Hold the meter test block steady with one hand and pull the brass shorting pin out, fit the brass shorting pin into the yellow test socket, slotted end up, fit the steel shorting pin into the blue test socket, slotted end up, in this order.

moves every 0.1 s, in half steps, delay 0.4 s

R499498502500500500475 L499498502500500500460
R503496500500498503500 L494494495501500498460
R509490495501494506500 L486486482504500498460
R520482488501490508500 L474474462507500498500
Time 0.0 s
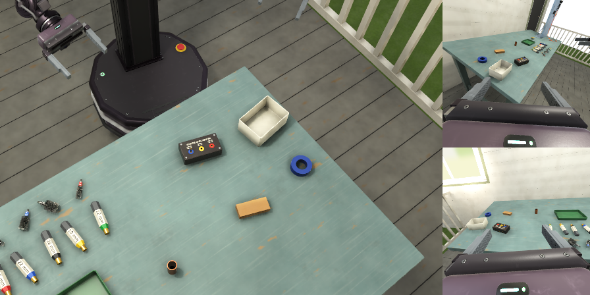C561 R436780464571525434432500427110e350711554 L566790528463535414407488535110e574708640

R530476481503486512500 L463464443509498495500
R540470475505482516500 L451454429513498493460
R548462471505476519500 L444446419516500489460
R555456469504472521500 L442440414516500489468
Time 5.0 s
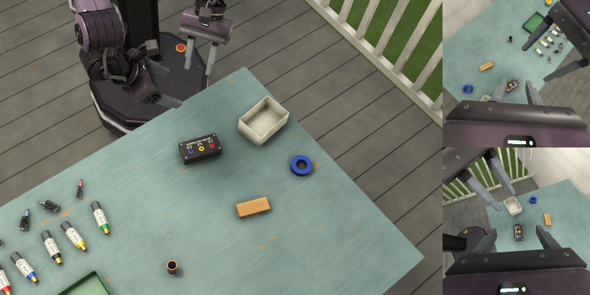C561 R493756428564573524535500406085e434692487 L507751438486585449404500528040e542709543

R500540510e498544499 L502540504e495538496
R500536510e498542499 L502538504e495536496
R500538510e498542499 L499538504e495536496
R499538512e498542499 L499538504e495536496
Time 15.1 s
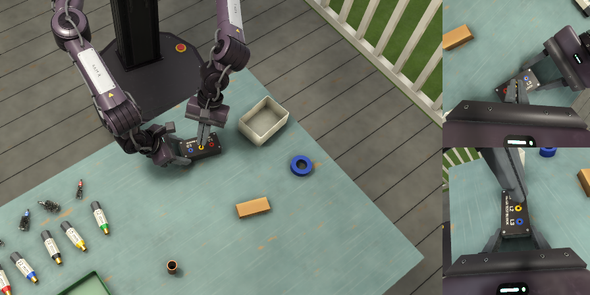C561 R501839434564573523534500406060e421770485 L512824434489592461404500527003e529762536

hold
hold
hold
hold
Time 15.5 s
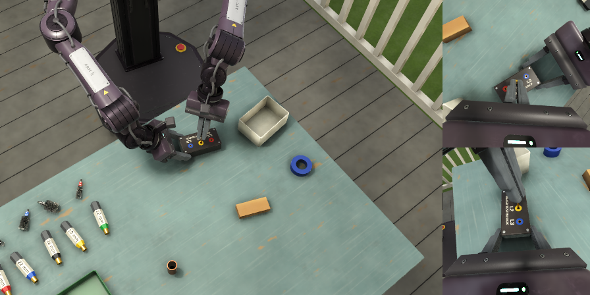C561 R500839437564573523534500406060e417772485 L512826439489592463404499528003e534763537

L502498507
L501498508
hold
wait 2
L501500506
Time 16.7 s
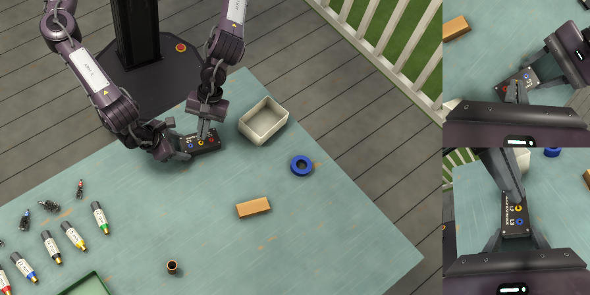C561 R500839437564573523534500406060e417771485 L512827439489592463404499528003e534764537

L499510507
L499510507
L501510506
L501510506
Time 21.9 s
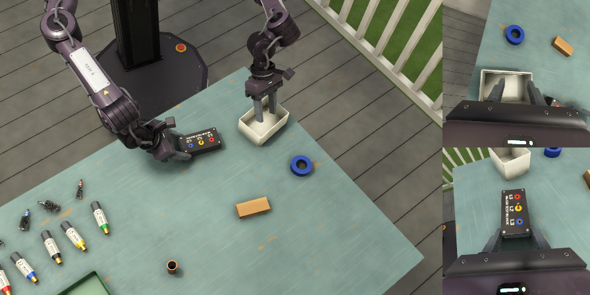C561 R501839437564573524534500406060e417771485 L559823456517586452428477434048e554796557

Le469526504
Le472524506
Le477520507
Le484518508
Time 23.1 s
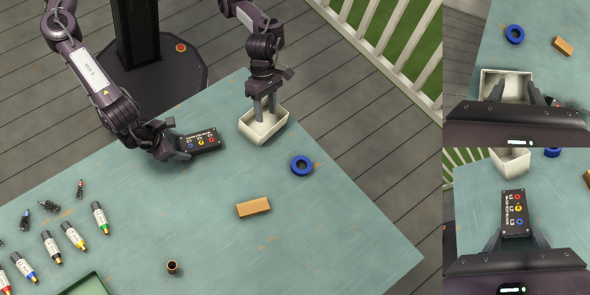C561 R501839437564573523534500406060e417771485 L559823456517586453429478434048e535812560

L505542496541500512500
L507548498533500510500
L507546501519500508500
L509538502508500503500
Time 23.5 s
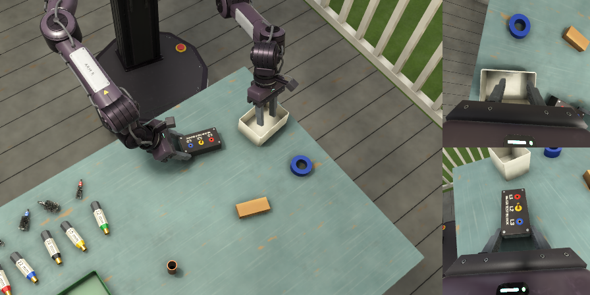C561 R501839437564573524534500406060e417771485 L560829455510596475430489430045e535799549

L506526502
L506514502500500500489
L503504502
L499498504498500499500
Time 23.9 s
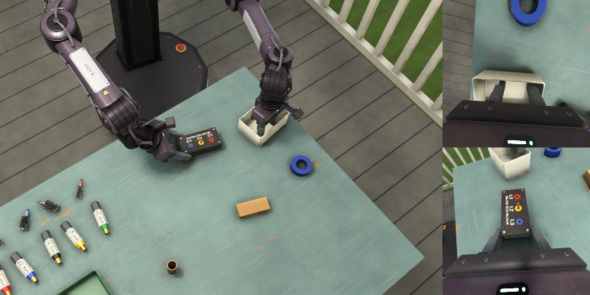C561 R501839437564573524535500406060e417771485 L561839454504600496430500429045e539784543

hold
hold
hold
hold
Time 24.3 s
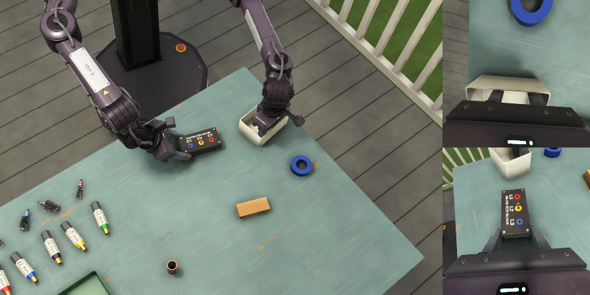C561 R501839437564573524534500406060e417771485 L563842453503600497430500429045e539781542

hold
L498498509500500500495
L498498509500498500500
L493496515500490503500
L487494520502478504500
L482492524504462505500
L477490523504446505500
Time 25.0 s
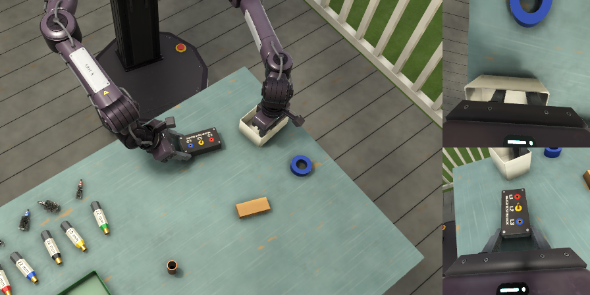C561 R501839437564573524534500406060e417771485 L563842453504600496430500428038e539781542

L482492519502428504500
L489494514500414503500
L494496511502408501500
L494498508502406501500
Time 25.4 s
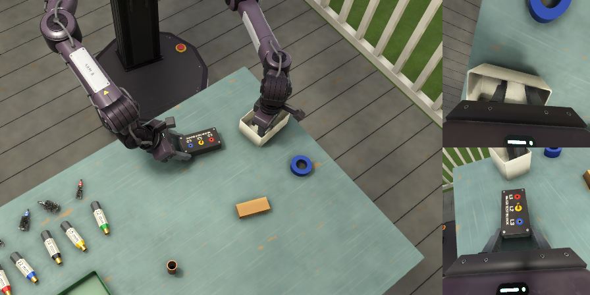C561 R501839437564573524534500406060e417771485 L559841456501600499453500412038e537788544

L494498508500404500500
L497498508500402500500
L499498504500402500500
L501498506501404498500
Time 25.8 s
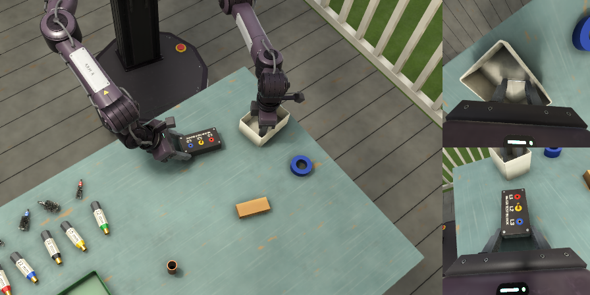C561 R501839437564573524534500406060e417771485 L558840458500600500520500402038e534793545

L501498506501404498500e491476485
L500498503500404500500
L500498503498404499500
L499500504500404500500
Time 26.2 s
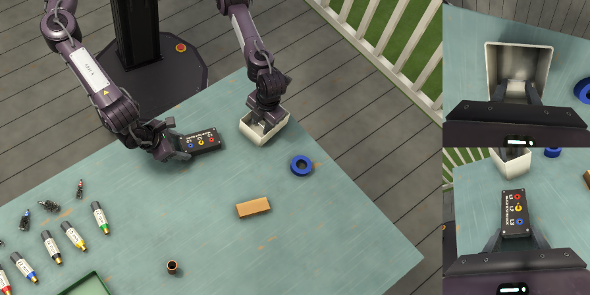C561 R501839437564573524534500406060e417771485 L557840458500600500582500443038e532794545

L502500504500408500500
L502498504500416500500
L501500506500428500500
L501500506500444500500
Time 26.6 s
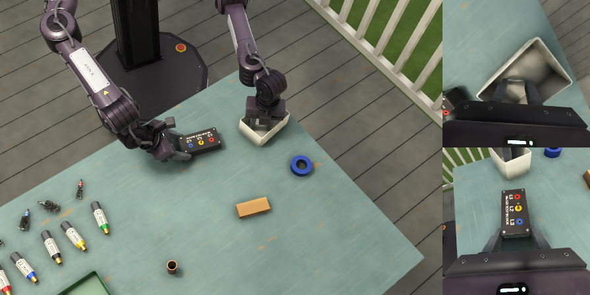C561 R501839437564573524535500406060e417772485 L557841458500600500600500504038e530791543

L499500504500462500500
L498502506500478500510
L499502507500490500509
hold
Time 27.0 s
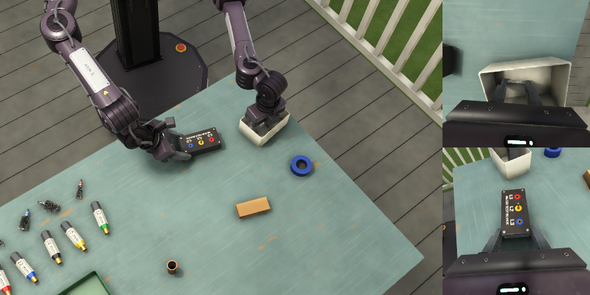C561 R501839437564573524534500406060e417772485 L558841457500600500577500564038e529782540

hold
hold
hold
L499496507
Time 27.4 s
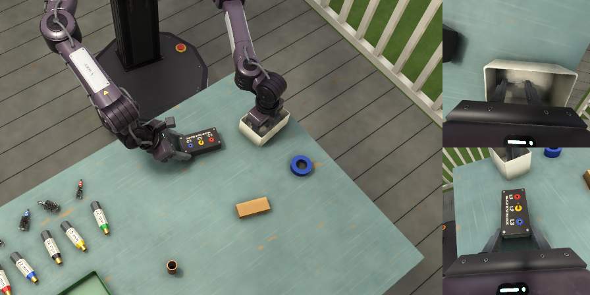C561 R501839437564573524534500406060e417772485 L557842457500600500570500572038e528781539

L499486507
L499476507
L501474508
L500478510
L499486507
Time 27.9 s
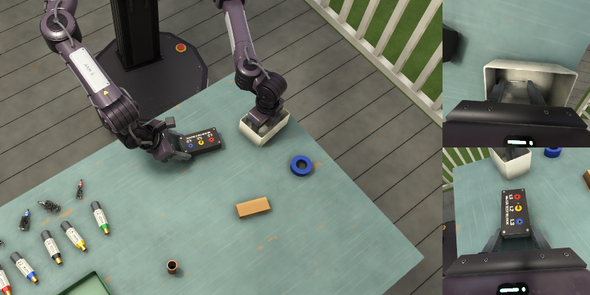C561 R501839437564573524534500406060e417772485 L557842457500600500570500571047e528781539

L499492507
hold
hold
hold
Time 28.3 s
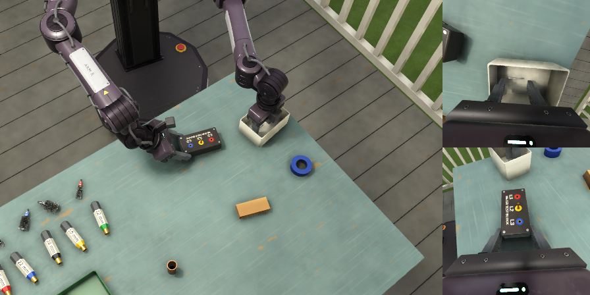C561 R501839437564573524534500406060e417772485 L557837457500600500570500571047e529780539

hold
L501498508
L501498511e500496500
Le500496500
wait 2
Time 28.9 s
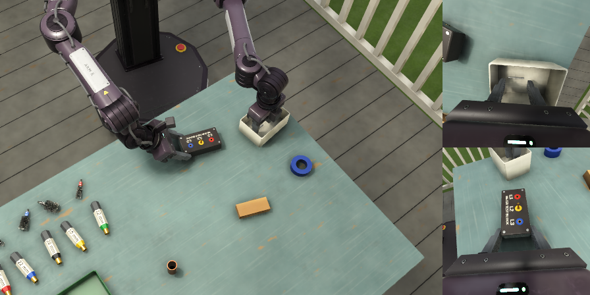C561 R501839437564573524534500406060e417772485 L557837457500600500570500571047e529780539

hold
L499496507
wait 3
L499498507498512499468
L501498506497528498500e500508503
L504498505495546496500e499512504
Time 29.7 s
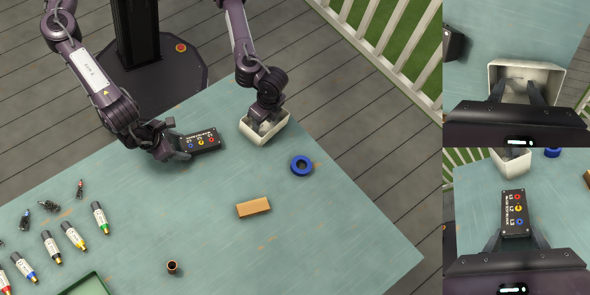C561 R501839437564573524534500406060e417771485 L558837457500600500570500571047e529780539

L502496504494562495500
L502498504494576495500
L503498502493584492500
L504498501493588489500
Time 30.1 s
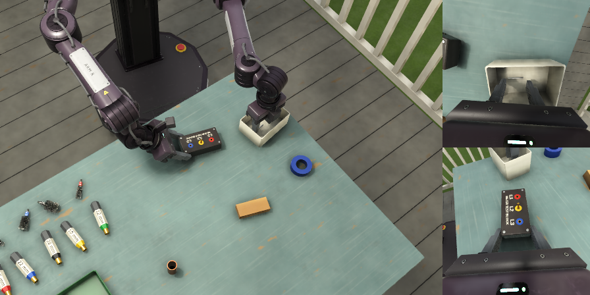C561 R501839437564573524535500406060e417771485 L558837457501600498583500555028e528783540

L503498500494588488500
L504498501494586488500
L503498500490586490500
L502500501485586493500
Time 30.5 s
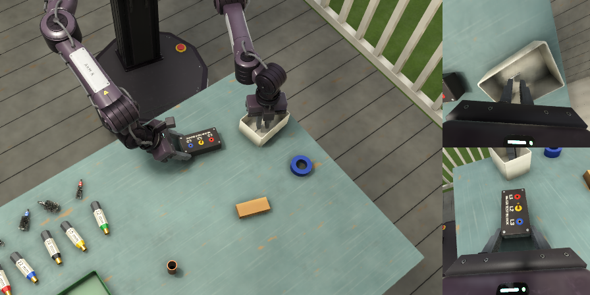C561 R501839437564573524534500406060e417771485 L558837456504600491600496496015e530793544

L502500504479580501500
L498498509469548524500
L496498515465516541500
L497502513479502530500
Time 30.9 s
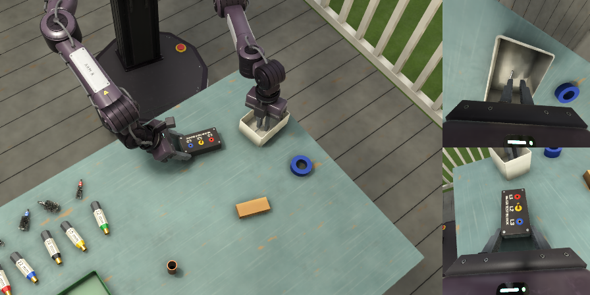C561 R501839437564573524534500406060e417771485 L559837456503598481575486436015e530802550

hold
hold
Le510498500
hold
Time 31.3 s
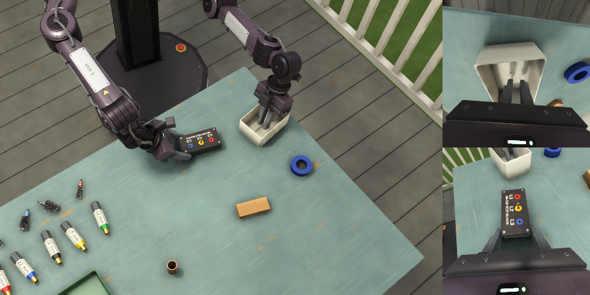C561 R501839437564573523534500406060e417771485 L558837458478590463563484424015e522807552

Le514496498
hold
L502498504499500502500e519490495
Le525486494
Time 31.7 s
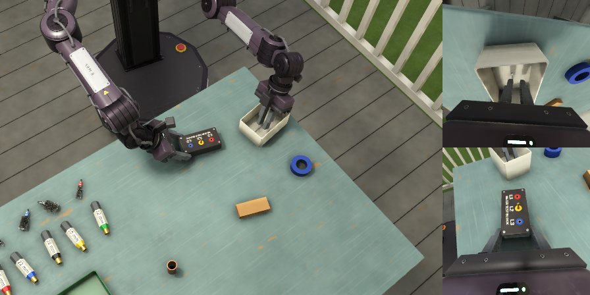C561 R501839437564573524535500406060e417771485 L558837457478590463563484424015e522808553

Le528486494
Le528484494
Le531484493
Le535482494
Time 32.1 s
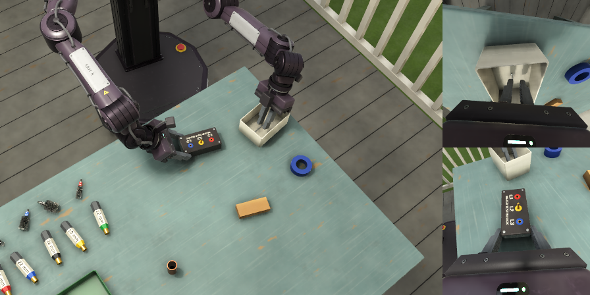C561 R501839437564573524534500406060e417771485 L559837458478590463563484424015e524807552

Le538480497
L499498507495496513500e532482497
L497498513486490540500
L496502515483490550500
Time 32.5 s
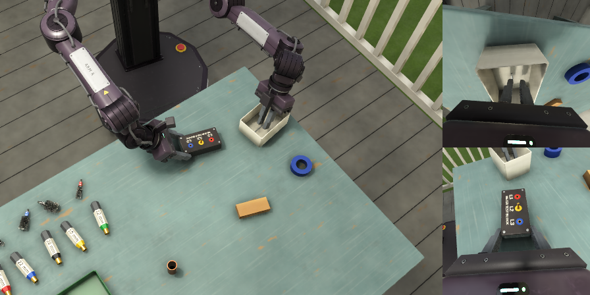C561 R501839437564573524534500406060e417772485 L558837457478590463563484424015e530804551

L494504511485494539500
L497508510493496522500
L499510507498498509500
L501510506
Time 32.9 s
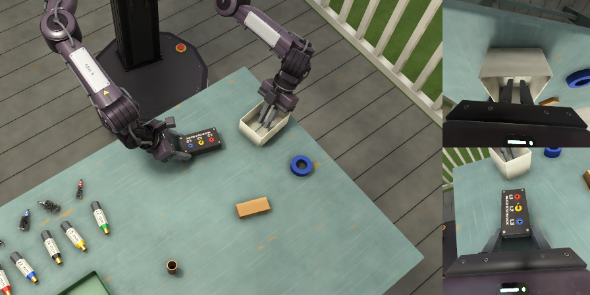C561 R501839437564573524534500406060e417771485 L558838459461580454570494429015e532801550

hold
hold
hold
hold
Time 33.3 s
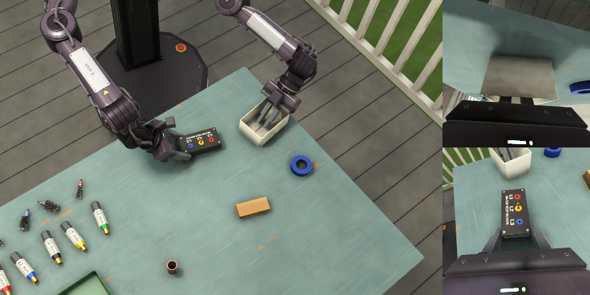C561 R501839437564573524534500406060e417771485 L558840460454574451572499430015e533802550

hold
L499498502
hold
L499498502
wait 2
L498496503
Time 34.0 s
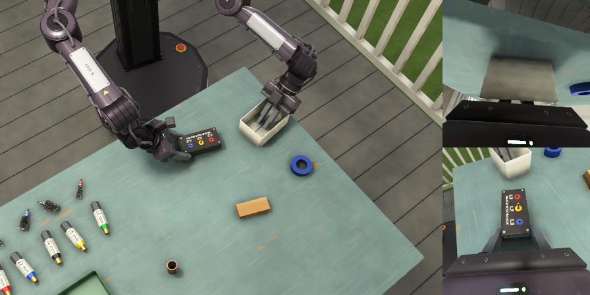C561 R501839437564573523534500406060e417771485 L558840460454574451572499430015e533802550

L496496502
hold
hold
L498498503500500500486
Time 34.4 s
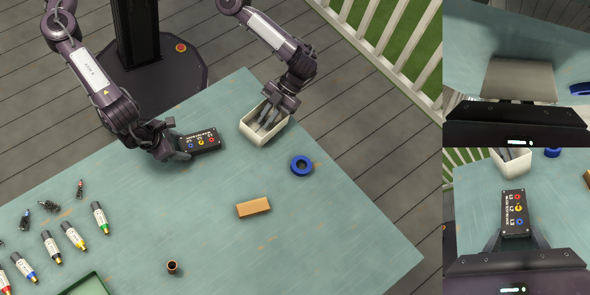C561 R501839437564573524534500406060e417771485 L558840459454574451572499430014e533802550

hold
hold
hold
hold
hold
